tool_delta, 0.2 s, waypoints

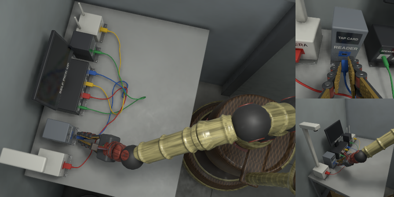R -244 1425 133, -71 64 29, 22 -19 96, 16. Camera 1491, 0 98 20, 100 0 0

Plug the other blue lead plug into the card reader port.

R504500504500500500484
